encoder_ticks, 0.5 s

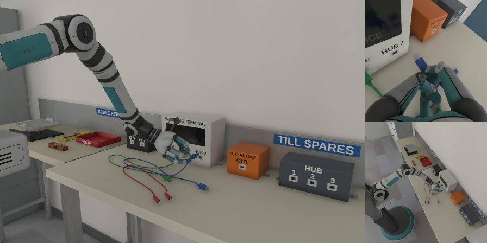R joints 2 63 84 -92 51 -96, 733 -221 72, 34 -79 -51, -88 -7 -47, 17, tips 0 30 94, -5 1 129, 6 3 140, -10 6 146, 16 6 112. Torso joints 776. Base. Camera -189 -672 438, 87 45 -21, 46 -89 0
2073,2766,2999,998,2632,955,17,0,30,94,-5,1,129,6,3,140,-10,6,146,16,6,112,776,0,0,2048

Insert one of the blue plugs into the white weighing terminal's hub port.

2072,2817,2940,955,2596,858,2,0,28,101,-17,6,113,-10,-4,127,1,0,139,19,6,110,776,0,0,2048
